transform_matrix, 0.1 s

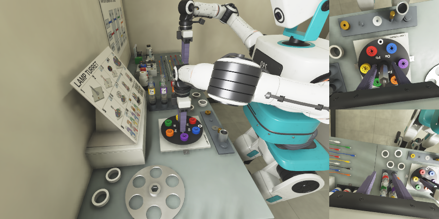R 418 -314 247, 0 0 -100, -15 99 0, 60. L 438 9 55, 0 0 -100, -15 99 0, 56. Base. Camera 452 576 547, 9 -81 -58, -100 -7 -5
right matrix: -0.989 -0.150 0.001 0.418 -0.150 0.989 -0.004 -0.314 -0.001 -0.004 -1.000 0.247; gripper: 0.060
left matrix: -0.988 -0.153 0.001 0.438 -0.153 0.988 0.002 0.009 -0.002 0.002 -1.000 0.055; gripper: 0.056
base: 0.000 0.000 0.000

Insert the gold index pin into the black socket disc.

right matrix: -0.989 -0.150 0.001 0.417 -0.150 0.989 -0.004 -0.314 -0.001 -0.004 -1.000 0.247
left matrix: -0.988 -0.153 0.001 0.437 -0.153 0.988 0.002 0.008 -0.001 0.001 -1.000 0.089
